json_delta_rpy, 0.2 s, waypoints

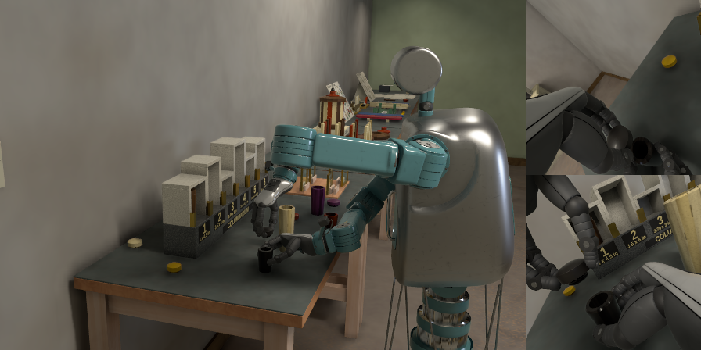R 469 200 26, 60 71 -37, 77 -64 0, 33, tips 16 22 124, 22 70 125, 4 70 125. L 469 208 111, 0 0 -100, -31 -95 0, 31, tips 16 -23 124, 21 -70 125, 4 -69 125. Base. Camera 42 1526 612, 31 -92 -25, -95 -32 1

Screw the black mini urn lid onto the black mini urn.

{"right": {"position": {"x": 0.1, "y": -0.1, "z": -0.3}, "grip": 0.20, "thumb": {"thumb_x": 0.4, "thumb_y": 15.3, "thumb_z": -3.7}, "index": {"index_x": -0.9, "index_y": -8.2, "index_z": -1.6}, "middle": {"middle_x": 0.3, "middle_y": -6.4, "middle_z": -1.6}}, "left": {"position": {"x": 0.9, "y": -3.5, "z": -8.0}, "rotation": {"roll": 0.0, "pitch": 0.0, "yaw": 7.0}, "grip": 0.18, "thumb": {"thumb_x": -1.0, "thumb_y": -11.0, "thumb_z": -2.0}, "index": {"index_x": 0.4, "index_y": 7.5, "index_z": -1.7}, "middle": {"middle_x": -0.1, "middle_y": 3.5, "middle_z": -1.2}}, "base": {"forward": 0.0, "left": 0.7, "turn_left": 0.0}}
